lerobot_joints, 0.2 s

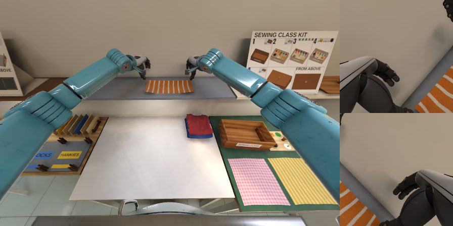R joints 78 20 -68 65 32 -49 44, 716 -115 1259, 43 7 -90, 89 14 44, 61, tips 15 9 124, 21 85 126, 4 85 125. L joints 77 23 -65 64 41 -42 32, 720 135 1260, 44 -11 -89, -86 23 -45, 61, tips 15 -9 124, 21 -85 125, 4 -85 125. Torso joints 501. Base. Head 0 46. Camera 102 0 1560, 70 0 -72, 0 -100 0
{"right_j1.pos": 78.4, "right_j2.pos": 19.8, "right_j3.pos": -67.7, "right_j4.pos": 65.0, "right_j5.pos": 32.3, "right_j6.pos": -48.8, "right_j7.pos": 43.8, "right_grip.pos": 63, "right_thumb_x.pos": 15.0, "right_thumb_y.pos": 9.0, "right_thumb_z.pos": 124.4, "right_index_x.pos": 21.2, "right_index_y.pos": 84.8, "right_index_z.pos": 125.6, "right_middle_x.pos": 4.1, "right_middle_y.pos": 85.0, "right_middle_z.pos": 125.1, "left_j1.pos": 77.4, "left_j2.pos": 23.4, "left_j3.pos": -65.5, "left_j4.pos": 64.3, "left_j5.pos": 40.5, "left_j6.pos": -42.4, "left_j7.pos": 32.4, "left_grip.pos": 64, "left_thumb_x.pos": 15.0, "left_thumb_y.pos": -8.8, "left_thumb_z.pos": 124.4, "left_index_x.pos": 21.2, "left_index_y.pos": -85.1, "left_index_z.pos": 125.3, "left_middle_x.pos": 4.1, "left_middle_y.pos": -85.3, "left_middle_z.pos": 124.8, "t1.pos": 501.3, "forward.pos": 0.0, "left.pos": 0.0, "turn_left.pos": 0.0, "pan.pos": 0.0, "tilt.pos": 45.8}

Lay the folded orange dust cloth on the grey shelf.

{"right_j1.pos": 77.2, "right_j2.pos": 24.8, "right_j3.pos": -67.4, "right_j4.pos": 74.2, "right_j5.pos": 32.9, "right_j6.pos": -50.5, "right_j7.pos": 44.4, "right_grip.pos": 65, "right_thumb_x.pos": 15.1, "right_thumb_y.pos": 7.9, "right_thumb_z.pos": 124.3, "right_index_x.pos": 21.1, "right_index_y.pos": 85.4, "right_index_z.pos": 125.6, "right_middle_x.pos": 4.1, "right_middle_y.pos": 85.7, "right_middle_z.pos": 125.1, "left_j1.pos": 75.8, "left_j2.pos": 29.7, "left_j3.pos": -65.2, "left_j4.pos": 70.3, "left_j5.pos": 49.5, "left_j6.pos": -37.4, "left_j7.pos": 23.3, "left_grip.pos": 65, "left_thumb_x.pos": 15.1, "left_thumb_y.pos": -7.6, "left_thumb_z.pos": 124.3, "left_index_x.pos": 21.2, "left_index_y.pos": -85.8, "left_index_z.pos": 125.3, "left_middle_x.pos": 4.2, "left_middle_y.pos": -86.0, "left_middle_z.pos": 124.8, "t1.pos": 500.8, "forward.pos": -0.1, "left.pos": 0.0, "turn_left.pos": 0.0, "pan.pos": 0.0, "tilt.pos": 45.6}
